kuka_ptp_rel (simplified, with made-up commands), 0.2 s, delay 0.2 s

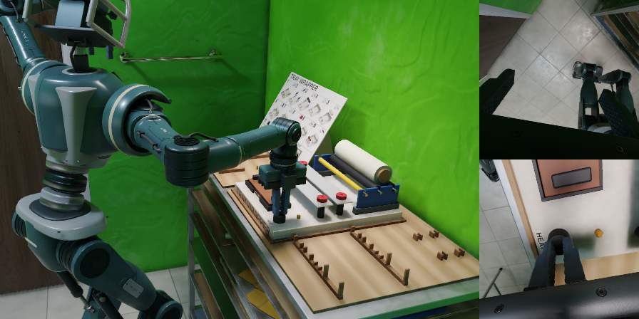R joints 86 117 -86 117 -88 89 -62, 230 -531 72, 0 0 -100, 89 -46 0, 12. L joints 2 134 10 95 135 -96 10, 356 412 328, 0 0 -100, 0 -100 0, 110. Torso joints 359. Base. Camera -659 -1153 640, 70 60 -37, 66 -75 3

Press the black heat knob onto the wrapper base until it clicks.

R: PTP_REL {A1 -0.41, A2 -0.20, A3 -1.01, A4 -0.25, A5 -0.40, A6 -1.27, A7 -0.08}
L: PTP_REL {A1 -0.20, A2 0.19, A3 0.17, A4 -0.09, A5 0.11, A6 0.00, A7 0.06}
